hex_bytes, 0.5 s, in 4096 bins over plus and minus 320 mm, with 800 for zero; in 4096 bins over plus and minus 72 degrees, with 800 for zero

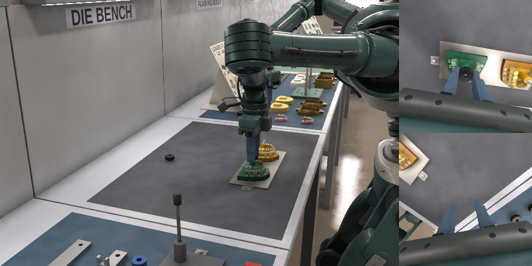R 211 379 1391, 0 100 0, -61 0 79, 36. L 141 432 1060, 1 100 0, 43 0 90, 26. Base. Camera 1355, 0 33 95, 100 1 0

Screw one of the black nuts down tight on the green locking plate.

800800800800800800AC78058018018057FAE5BD8A800800800
